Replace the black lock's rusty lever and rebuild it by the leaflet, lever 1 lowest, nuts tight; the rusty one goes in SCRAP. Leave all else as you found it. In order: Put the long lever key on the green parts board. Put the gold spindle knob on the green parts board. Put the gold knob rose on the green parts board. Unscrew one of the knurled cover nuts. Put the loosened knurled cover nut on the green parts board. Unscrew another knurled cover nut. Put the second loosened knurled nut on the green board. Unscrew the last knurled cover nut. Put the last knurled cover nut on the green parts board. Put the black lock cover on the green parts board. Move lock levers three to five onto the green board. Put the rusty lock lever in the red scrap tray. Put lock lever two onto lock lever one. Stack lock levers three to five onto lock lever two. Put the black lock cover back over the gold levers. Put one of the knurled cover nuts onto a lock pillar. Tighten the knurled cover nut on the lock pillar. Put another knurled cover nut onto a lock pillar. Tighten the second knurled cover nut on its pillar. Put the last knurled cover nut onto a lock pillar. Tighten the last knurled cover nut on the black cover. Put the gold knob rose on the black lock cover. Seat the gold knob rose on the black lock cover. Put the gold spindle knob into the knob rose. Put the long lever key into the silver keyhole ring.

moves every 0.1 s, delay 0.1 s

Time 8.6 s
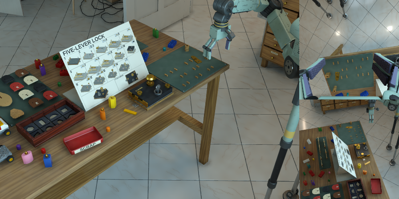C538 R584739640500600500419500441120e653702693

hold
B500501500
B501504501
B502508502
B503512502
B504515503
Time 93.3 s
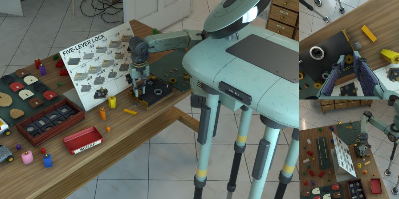C538 R492772609500600501409500459022e573725645

R500500499500441500500
R500500499500441499500e499498500
R500500499500446499500e500497500
R500500499500466500500
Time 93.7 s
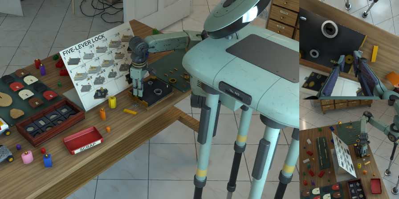C538 R492772609500600500470500405022e573725645

R500500500500485500500
hold
hold
R500500500500502500510
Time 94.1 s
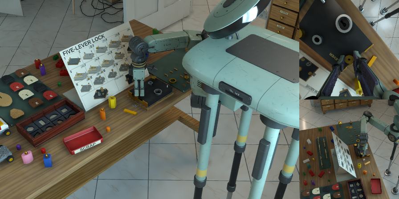C538 R492772609500600500500500400022e573725645

R500500500500506500508
R500500500500525500500
R500500500500545500500
R501500500500555500500
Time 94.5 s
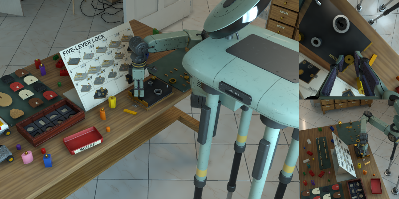C538 R491772609500600500485500401031e574724645

R500500500500558500500e505477494
R500500500500558500500
R500499500500559500500
R500499500500558500500
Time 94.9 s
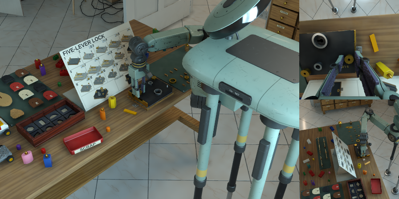C538 R492772609500600500418500442031e575715642

R500500500500559500500e502487496
R500500500500558501500e502495498
R500500500500557501500e501501500
R500500500500558501500e502501500
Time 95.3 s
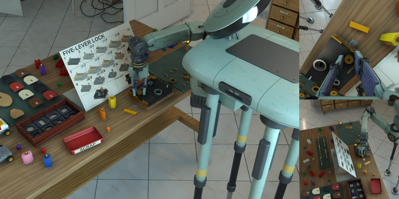C538 R492772609500600500402500521031e576709641

R500500500500558500500e500503501
R500500500500559500500e500502501
R500500500500559500500e501496499
R500500500500558500500e502498500
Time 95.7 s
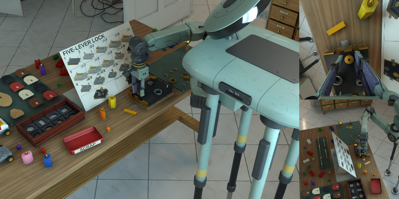C538 R492772609500600500450500587031e576710641

R500500500500558500500e501497499
R500500500500557500500e500503501
R500500500500558500500e501500500
R500500500500558500500e500503501
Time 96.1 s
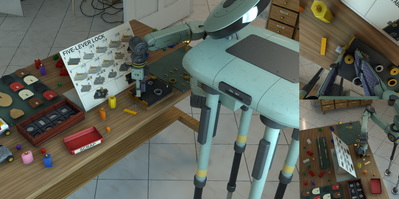C538 R492772609500600500540500592031e576709641

R500500500500559500500
R500500500500557500500e500500500
R500500500500557500500e500499500
R500500500500559500500e499505502
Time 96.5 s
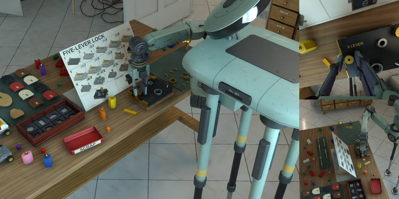C538 R492772609500600500595500532031e576708640

R500500500500558500500e500498499
R500500499500558500500
R500500500500554500500e500495498
R500500500500535500500e499506502
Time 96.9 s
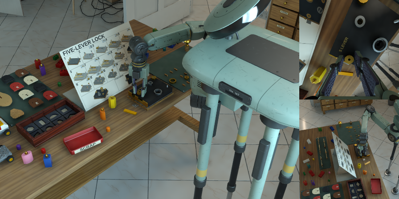C538 R492772609500600500592500461031e577706639

R500500500500514500500
R500500500
hold
R500500500500500500483
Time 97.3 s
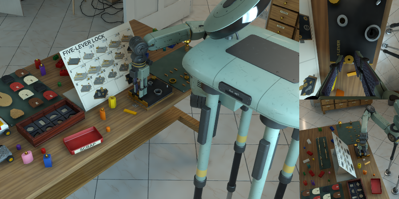C538 R492772609500600500575500434031e577708640

R500500500500499500500
R500500500500494500500
R500500500500475500500
R500500500500455500500
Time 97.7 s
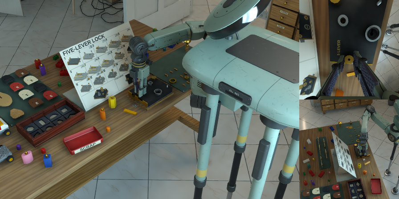C538 R492772609500600500577500437023e576708640

R500500500500444500500e497525509
R500500500500443500500
R500500500500441500500
R500500500500443500500
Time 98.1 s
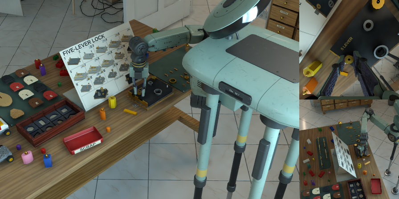C538 R492772609500600500600500504023e575716643

R500500500500442500500e495522505
R500500500500443500500e497518504
R500500500500442500500e500504501
R499500500500442500500
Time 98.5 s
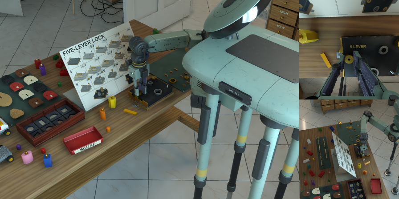C538 R492772609500600500557500582023e574724645

R499500500500442500500e500498500
R499500500500442500500e501498500
R499500500500443500500
R499500500500443500500e499497499
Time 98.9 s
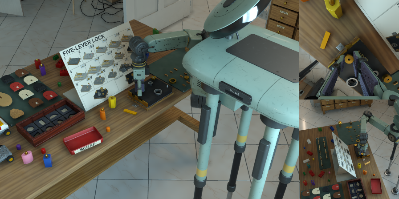C538 R492772609500600500478500598023e573725645

R499500500500441500500
R500500500500442500500e500501500
R500500500500442500500e501496499
R500500499500442500500
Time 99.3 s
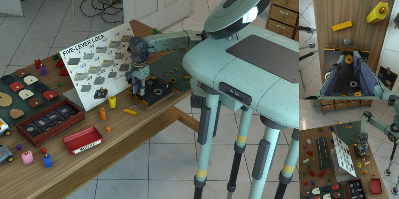C538 R492772609500600500413500549023e574724645

R500500499500442500500e500496499
R500500499500443500500e501499500
R500500499500441500500e499501500
R500500500500441499500e500498500
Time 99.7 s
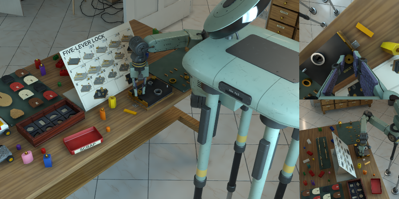C538 R492772609500600500402500479023e574724645

R500500499500442500500
R500500499500443500500e500499500
R500500500500441499500e499497500
R500500500500445499500
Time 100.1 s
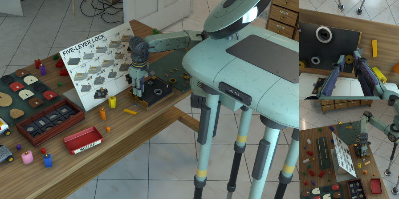C538 R492772609500600500450500414023e574725645

R500500500500464500500
R500500500500487500500
hold
hold
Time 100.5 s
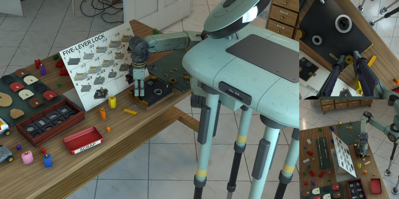C538 R492772609500600500500500400023e573726645

R500500500500501500510
R500500500500505500508
R500500500500524500500
R500500500500545500500
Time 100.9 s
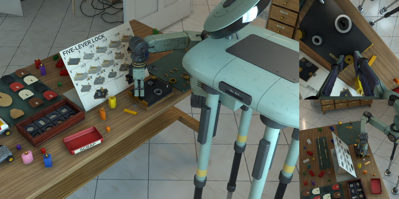C538 R492772609500600500497500400030e573726645

R500500500500556500500
R500500500500558500500e505476494
R500500500500557500500
R500500500500558500500
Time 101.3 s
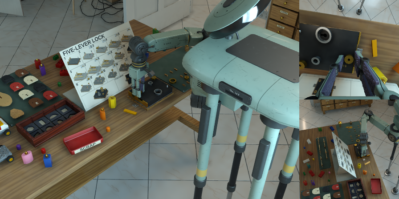C538 R492772609500600500432500427031e575719644

R500500500500558500500
R500499500500558500500
R500500500500558501500e503492497
R500500500500558501500e503496498
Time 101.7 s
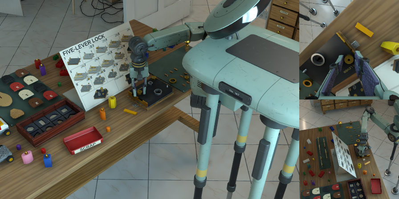C538 R492772609501600500400501501031e576709641

R500500500499558501500e501504501
R500500500500558500500e501499500
R500500500500558500500e499504502
R500500500500558500500e500498499
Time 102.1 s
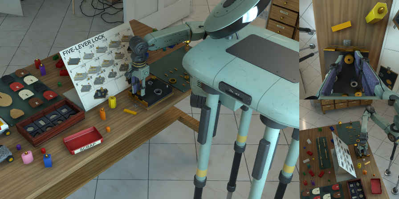C538 R492772609500600500433500575031e576709640

R500500500500558500500e500505502
R500500500500558500500
R500500500500557500500e501499500
R500500500500558500500e501497499
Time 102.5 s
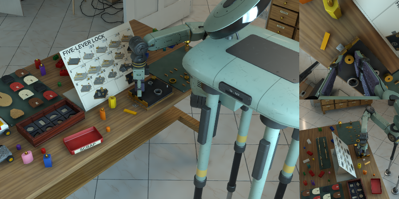C538 R492772609500600500510500599031e576709640

R500500500500557500500e500503501
R500500500500559500500e500500500
R500500500500558500500e500503501
R500500500500558500500e500500500
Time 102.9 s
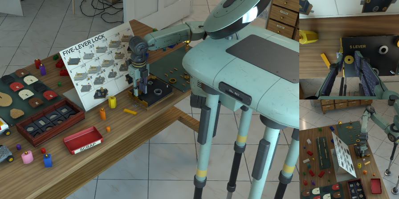C538 R492772609500600500580500560031e576709640

R500500500500558500500e500502501
R500500500500558500500e500500500
R500500499500558500500
R500500500500554500500e502482493
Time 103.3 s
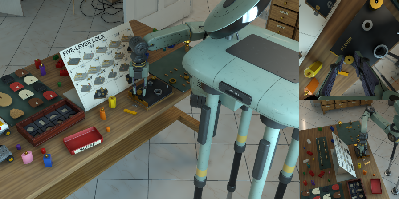C538 R492772609500600500598500480031e576709641

R500499500500535500500
R500500500500514500500
hold
hold
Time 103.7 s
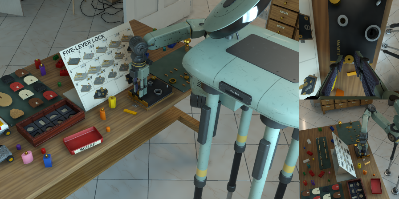C538 R492772609500600500575500434031e577704638

R500500500500499500483
R500500500500494500500
R500500500500475500500
R500500500500455500500
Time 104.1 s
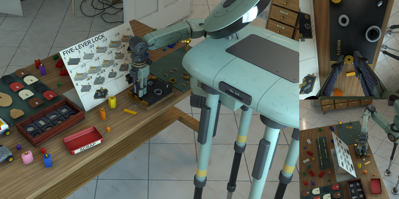C538 R492772609500600500579500439024e577704639

R500500499500444500500e497525509
R500500499500443500500
R500500499500440500500
R500499499500441500500
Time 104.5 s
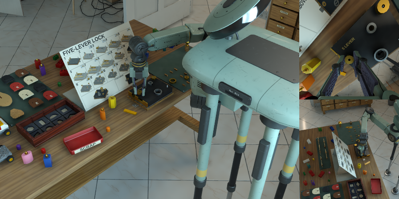C538 R492772609500600500599500513023e576713642

R500499500500442500500
R500499500500442500500e495524506
R500499500500442500500
R500499500500442500500e499504501
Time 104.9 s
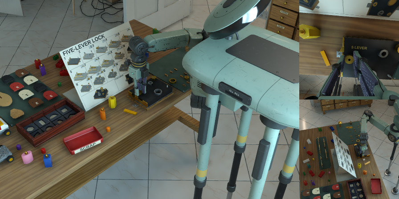C538 R492772609500600500557500582022e574722644

R500499500500441500500
R500499500500441500500e500503501
R500499500500442500500e501499500
R500499500500442500500
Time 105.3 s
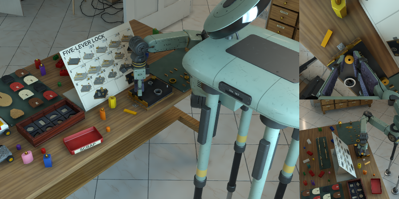C538 R492772609500600500478500598022e573725645

R500499500500441500500e501495499
R500499501500442500500e500496499
R500499500500441500500e499500500
R500499500500443500500e501499500
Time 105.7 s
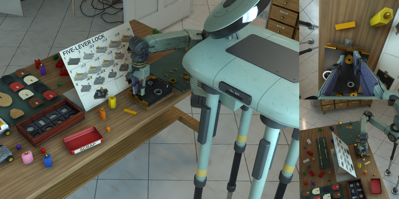C538 R492772609500600500413500549022e574724645

R499498500500441500500
R499498500500441500500e499498500
R500499500500441500500e500496499
R500500500500441500500e502498500
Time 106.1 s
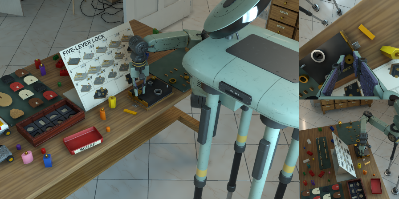C538 R492771609500600500405500469022e573725645

R500500500500442500500e500496499
R499500500500442500500
R499499500500442500500
R500500500500445500500
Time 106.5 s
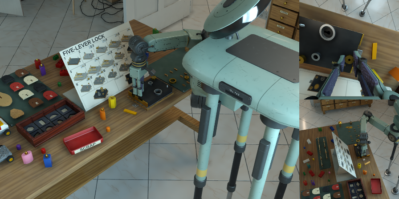C538 R492771609500600500460500409022e573724645

R500500499500465500500
R500500499
R500500500500498501500
hold
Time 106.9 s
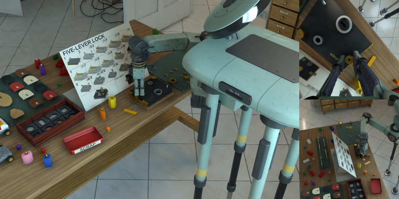C538 R492771609500600500500500400022e572729646

hold
R500491500e502482497
R500483500500501499500e505468495
R503477502500507500500e507469493
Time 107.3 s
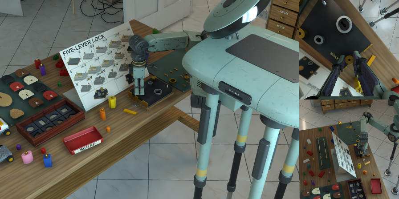C538 R492769609500600500500500400022e573727645

R507478505500515500500
R513485512499528500500
R518494516499538500500
R523500519500546500500
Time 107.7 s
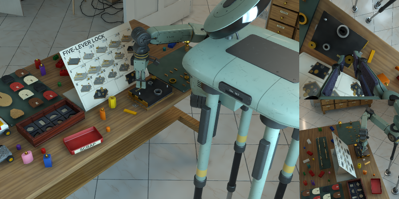C538 R495762612500600500471500404022e578717643

R524503519500549500500
R524504520500550500500e534485483
R524504520500550499500e531491485
R524503520500550499500e529494485
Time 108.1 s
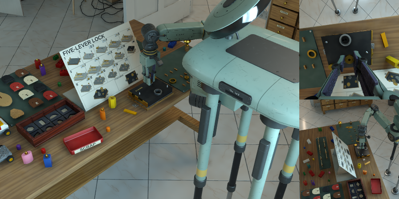C538 R505763621500600500416500446022e592712637

R524503520500550500500
R524503520501550500500
R524504520501551500500
R524504520500550500500
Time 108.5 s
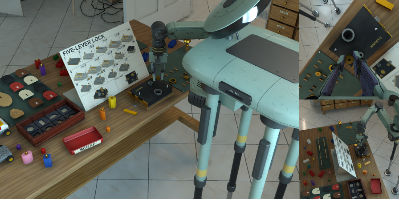C538 R515764629500600500401500514022e604709630

R525503521500551500500e521496483
R524503521500551500500e519505488
R523504520500550500500e517508490
R524504520500551499500e515500487
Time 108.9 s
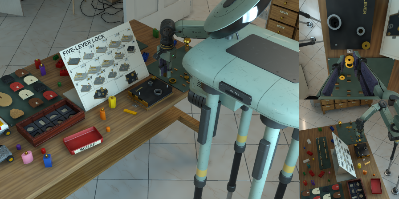C538 R525766638500600500436500577022e613707624

R524503520500550499500e515496485
R524503519501549500500e515505488
R524503520501550500500e514504488
R524504520500551500500
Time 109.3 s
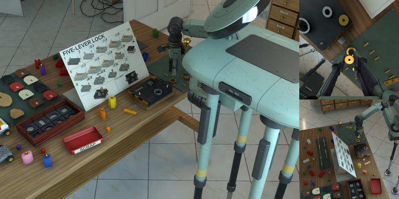C538 R536768648500600500513500599022e621709617

R524504520500550500500e510503491
R524503520500550500500e510506492
R524504520500551500500e508499490
R524504520500551499500e505491489
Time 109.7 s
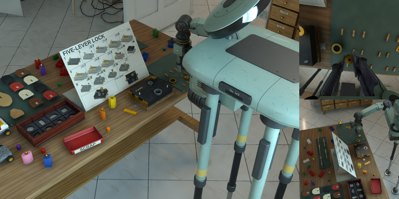C538 R545769655500600499569501573022e625710614

R524503520501551499500e507504494
R524503520501549500500e507509496
R522504519501547500500
R518507515500538500500
